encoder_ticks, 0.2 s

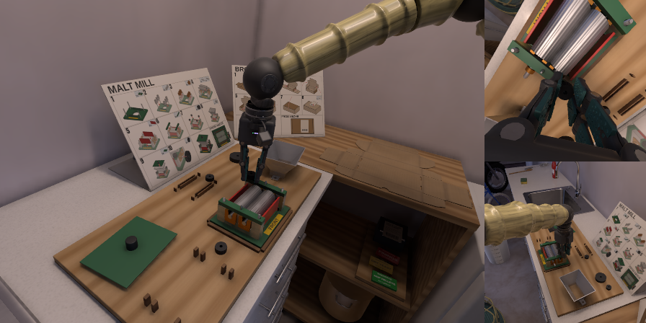R joints 134 32 38 102 -56 -63 112, 752 -200 1016, 0 0 -100, 93 37 0, 20. Torso joints 611. Base. Camera 519 312 1363, 40 -77 -50, -86 -50 9
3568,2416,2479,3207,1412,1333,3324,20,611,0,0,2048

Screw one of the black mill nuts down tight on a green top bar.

3597,2379,2428,3206,1462,1369,3612,0,612,0,0,2048
